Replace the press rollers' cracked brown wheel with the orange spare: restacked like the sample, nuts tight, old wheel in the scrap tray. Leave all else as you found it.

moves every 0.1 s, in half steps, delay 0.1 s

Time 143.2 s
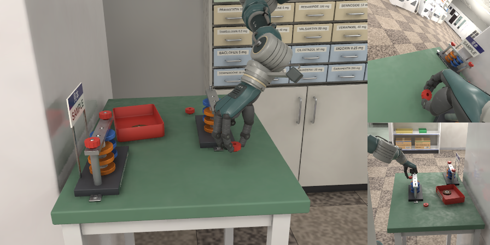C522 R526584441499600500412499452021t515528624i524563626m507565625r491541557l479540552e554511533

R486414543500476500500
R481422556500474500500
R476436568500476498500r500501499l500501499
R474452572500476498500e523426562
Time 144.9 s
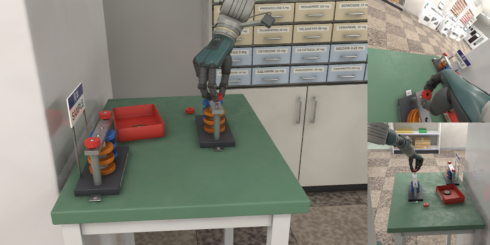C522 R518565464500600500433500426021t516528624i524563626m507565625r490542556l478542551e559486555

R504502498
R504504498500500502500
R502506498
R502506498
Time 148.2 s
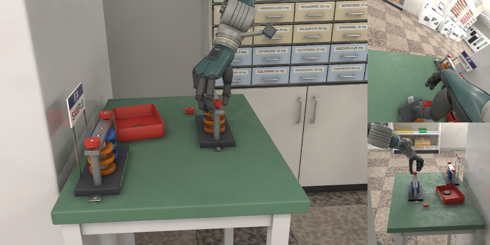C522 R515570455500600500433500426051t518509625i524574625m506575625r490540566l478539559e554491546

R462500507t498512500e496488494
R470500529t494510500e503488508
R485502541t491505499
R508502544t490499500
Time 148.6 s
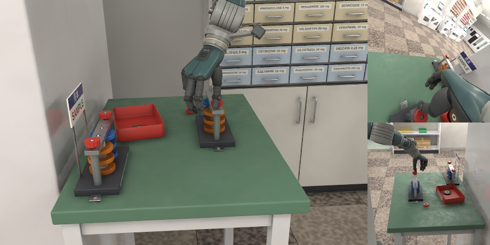C522 R509570457500600500433500426033t521526624i524574625m506575625r490540566l478539559e554489547

R527502536t492493500
R541502515t497489501
R544502494t500488501
R534500473t505490502
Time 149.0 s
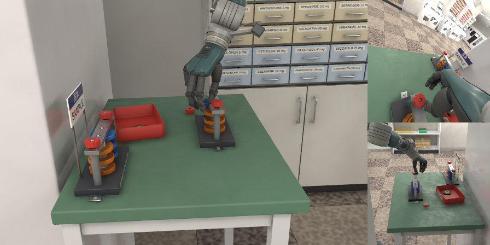C522 R514570463499600500433500426037t507522623i524574625m506575625r490540566l478539559e558490552

R519500460t508495501
R498500458t509500501
R479500466t508505500
R464500483t505509500e486488477
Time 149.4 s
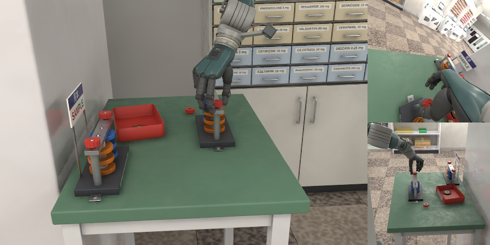C522 R516570456500600500433500426051t515509625i524574625m506575625r490540566l478539559e555492547

R460500501t501510500
R470500523t497510500
R483500538t493506500
R502502544t491501500
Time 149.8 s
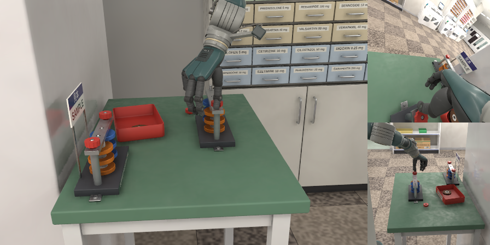C522 R509570457500600500433500426033t522527624i524574625m506575625r490540566l478539559e554489546

R521502538t490494500
R538504523t493488501
R544504502t498484502
R538502479t503485502
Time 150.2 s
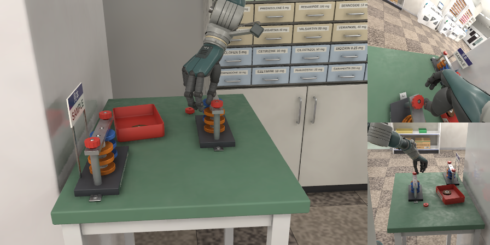C522 R513570463499600500433500426034t507525623i524574625m506575625r490540566l478539559e558490552

R525500462t507491501
R504500457t509497501
R485500463t508503501e481496467
R468500479t506507500
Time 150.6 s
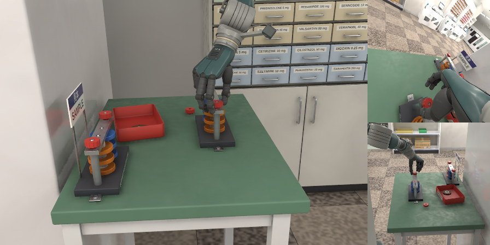C522 R516570455500600500433500426052t516507625i524574625m506575625r490540566l478539559e555492547

R462500497t502511500
R465500517t498512499
R475500534t493509499
R496502545t491503500
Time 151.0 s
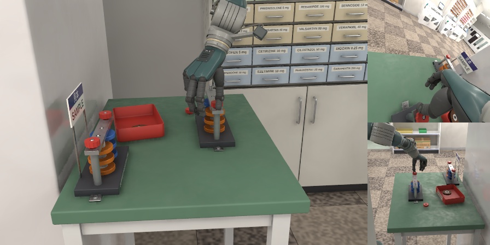C522 R509570456500600500433500426035t523525623i524574625m506575625r490540566l478539559e554490546

R516504543t490497501
R535504529t492491501
R547504510t497487502
R543502484t501487502
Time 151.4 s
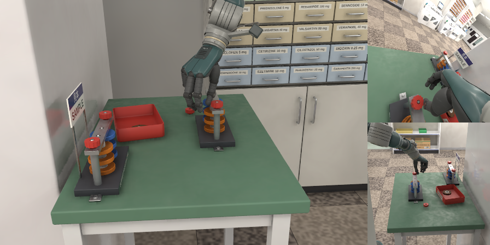C522 R513570463499600500433500426036t508523623i524574625m506575625r490540566l478539559e558490553

R531502463t505490501
R508502453t507495501e481504467
R486500455t508501500
R467498471t505505500
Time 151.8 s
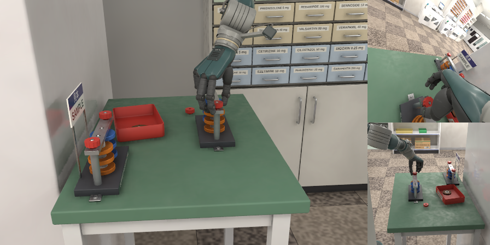C522 R517571456500600500433500426050t514509625i524574625m506575625r490540566l478539559e555492547

R459500491t502508500
R463500515t499507500
R473500534t496506500
R494502545t494503499
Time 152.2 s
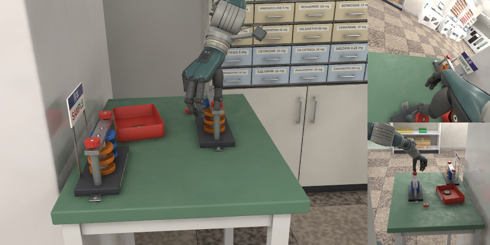C522 R508570456500600500433500426037t521522624i524574625m506575625r490540566l478539559e554490545

R520502543t493498500
R558500519t493492501
R584500497t495485502e516512525
R562500503t504479503
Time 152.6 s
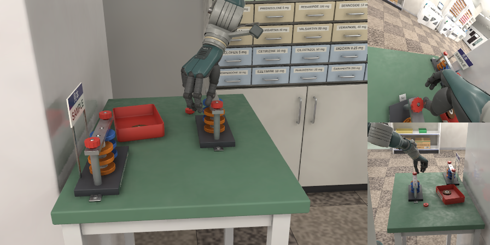C522 R514570461498600500433499426020t500539618i524574625m506575625r490540566l478539559e557491552

R528502518t513471506
R513506517t518468507
Rt520465506
Rt513487501
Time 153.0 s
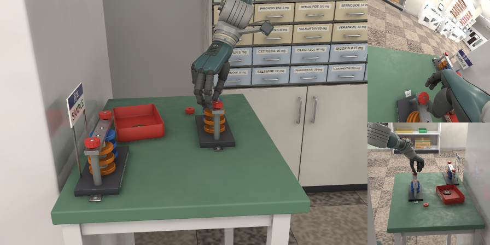C522 R518569464499600500433500426046t512514624i524574625m506575625r490540566l478539559e559490554

Rt501507500
R498502498t496512500
Rt496510500
R502500500t498505500
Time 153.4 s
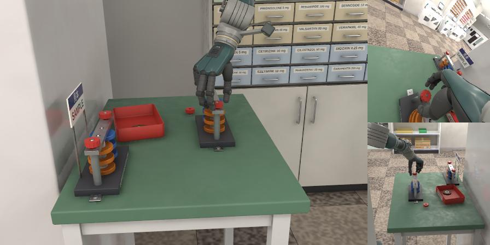C522 R517570464500600500433500426043t516517625i524574625m506575625r490540566l478539559e559490554

R502502498
hold
hold
hold
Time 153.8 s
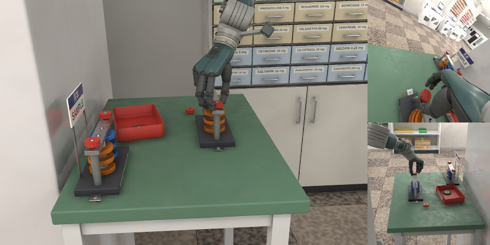C522 R517570464500600500433500426041t515519625i524574625m506575625r490540566l478539559e559490554

Rt500505500i500495500m500496501
R502500498
Rt500505500i500495500m500495500
Rt500502500i500495500m500494500
R502500498t500500499i500495500m500494500
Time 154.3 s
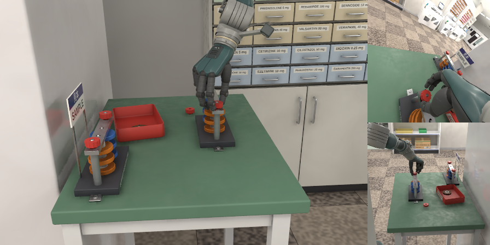C522 R517570464500600500433500426032t515523625i524569625m506570625r490540566l478539559e559490554

Ri500495500m500495500
Ri500495500m500494500
R504500498500504500500i500495500m500494500
R504500498500530500500i500495500m500494500
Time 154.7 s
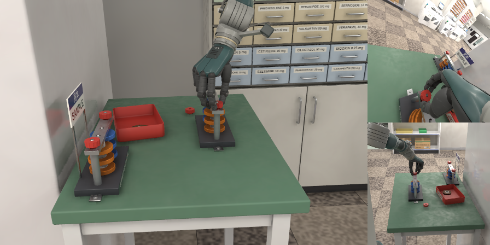C522 R517571464500600500432500427025t515522624i524562626m506562626r490540566l478539559e559491554

R502500500500560500500t500504500i499498499m500497499
R502500500502574500500t501515497i499494497m500493496r500501498l501500498e499548484
R500500502502576500500t502523494i498490496m499488494r500500497
R500500502502576502500t503523493i498489496m499485493r500500497l501500497
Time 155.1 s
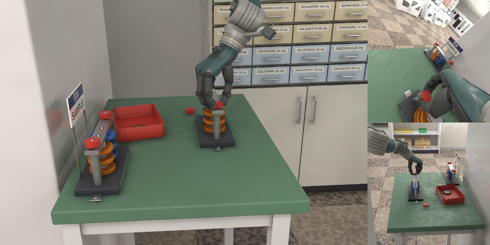C522 R517571463500600500408500460022t513525624i524560625m507563626r490540565l479539558e559501551

R500498504502576502500t506522493m498484492r500500497e484536453
R500498504502576500500t509522494r500500497l500500498
R500498504502574500500t511521494r500500497l500500498e483528445
R504498498500474500500t513522494r500500497l500501498
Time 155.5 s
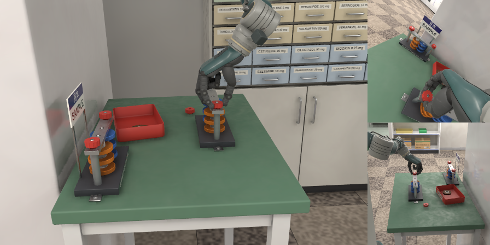C522 R517571464500600499402500522019t508526623i524559625m505560625r490540561l479539555e556508541

Ri497489496m500488495r500501497l500501498
R506498496
Ri497486495m501491496r500501498l500501498
hold
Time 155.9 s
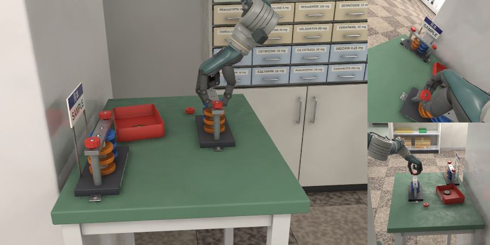C522 R517571465500600499400500497020t514526624i524561625m505559625r490541558l479540553e558506546

R503500494500510500500
R503500494500532500500r499501499l500501499e490512475
R503500492500550500500
R503500494500556500500
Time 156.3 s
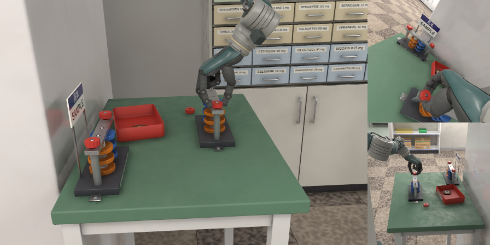C522 R517571464500600499402500518019t510526623i524560625m507561625r490542556l478542551e556508541

R502500498500498500500t512522493m499488495r500502499
Rt515522493
Rt516523493
hold
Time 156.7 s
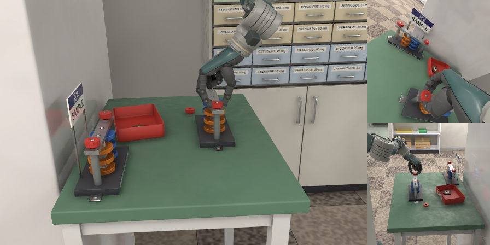C522 R517571464499600499401499517019t511526623i524560625m507560625r490543556l478542551e556509542

hold
R502498496t513521494i498489496m499490496
R502496496t506510498i499495498m499495498
Rt500499500i499500500m501500500
Ri500501500m500501500
Rt501499500i500502500m500502500
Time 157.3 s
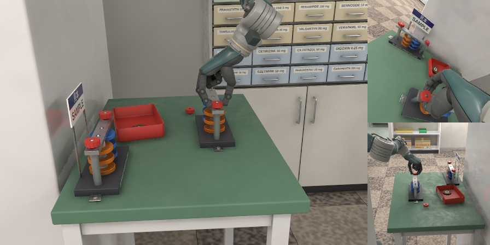C522 R517571464500600499401500517023t509523624i524561625m507561626r490543556l478542551e556509542

R502492498500500500500t501499500i500502500m500502500
R502462500502494500500t501497500i500504500m500503500e495472508
R499432508502490500500t503492500i500511500m500512499r500498504l501498503e496454522
R491424535502486500500t504492500i500512500m500513499r500499503l500499503e510448549
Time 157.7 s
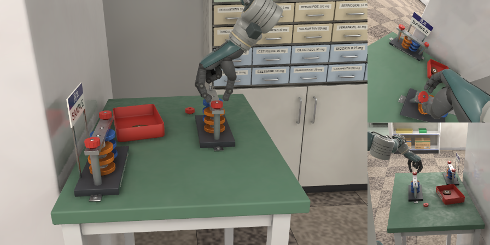C522 R517563465500600500401500513032t511520624i524567625m507567625r490543557l478541552e556503544

R485436563500482498500t503497501m500509500r500498506l500498505e528446572
R481466586500480498500r500499504l500499503
R476500596500480500500t501502500r500500504
R476528598500480500500t501501500i500501500r500500502l501500502
